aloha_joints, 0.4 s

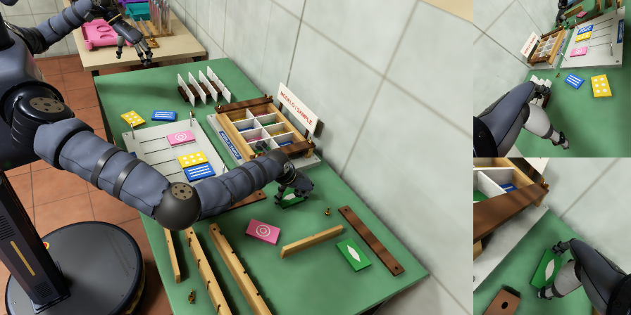R joints 66 63 -77 74 67 -44 27, 631 -479 16, 0 0 -100, 99 -15 0, 82, tips 15 -1 125, 24 96 126, 6 96 125, -10 40 61, -21 40 55. L joints 35 58 -14 117 87 -87 -16, 460 270 173, 0 0 -100, -58 82 0, 96, tips 15 12 123, 21 -106 124, 4 -106 125, -13 -107 122, -28 -104 102. Torso joints 658. Base. Camera 37 -884 801, 48 55 -68, 80 -59 9
[0.606, 1.017, -0.236, 2.040, 1.513, -1.523, -0.275, 1.00, 0.015, 0.012, 0.123, 0.021, -0.106, 0.124, 0.004, -0.106, 0.125, -0.013, -0.107, 0.122, -0.028, -0.104, 0.102, 1.156, 1.104, -1.351, 1.283, 1.161, -0.775, 0.467, 0.85, 0.015, -0.001, 0.125, 0.024, 0.096, 0.126, 0.006, 0.096, 0.125, -0.010, 0.040, 0.061, -0.021, 0.040, 0.055, 0.658, 0.000, 0.000, 0.000]

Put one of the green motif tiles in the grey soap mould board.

[0.605, 1.017, -0.235, 2.040, 1.514, -1.522, -0.276, 1.00, 0.015, 0.012, 0.123, 0.021, -0.106, 0.124, 0.004, -0.106, 0.125, -0.013, -0.107, 0.122, -0.028, -0.104, 0.102, 1.166, 1.112, -1.345, 1.300, 1.160, -0.793, 0.471, 0.70, 0.017, 0.041, 0.121, 0.023, 0.076, 0.127, 0.005, 0.075, 0.123, -0.010, 0.041, 0.058, -0.021, 0.041, 0.053, 0.658, 0.000, 0.000, 0.000]
